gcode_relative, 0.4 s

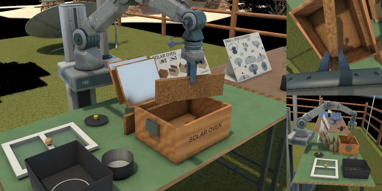R 675 207 283, -1 0 -100, -97 23 1, 19. Base. Camera 1498 -483 656, -80 46 -39, 50 86 -2

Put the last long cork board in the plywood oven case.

G91 G1 X1.1 Y-1.0 Z0.0 A0.0 B0.0 C0.0 S0.4
M100 (base) 37.7 1.6 5.2
